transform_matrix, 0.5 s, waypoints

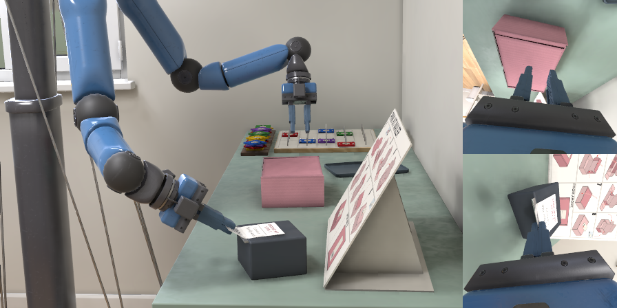R 418 -552 93, 81 22 -54, 52 14 84, 0. L 575 116 163, 0 -38 -93, 100 0 0, 29. Base. Camera 529 -1940 517, -7 98 -20, 100 6 -4
right matrix: -0.266 0.520 0.812 0.418 0.964 0.145 0.223 -0.552 -0.001 0.842 -0.540 0.093; gripper: 0.000
left matrix: -0.004 1.000 0.003 0.575 0.925 0.005 -0.379 0.116 -0.379 0.001 -0.925 0.163; gripper: 0.029
base: 0.000 0.000 0.000

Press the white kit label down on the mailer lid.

right matrix: -0.260 0.596 0.760 0.398 0.964 0.119 0.236 -0.533 0.050 0.794 -0.606 0.188; gripper: 0.002
left matrix: -0.004 1.000 0.003 0.574 0.926 0.005 -0.378 0.115 -0.378 0.002 -0.926 0.164
base: 0.000 0.000 -0.001
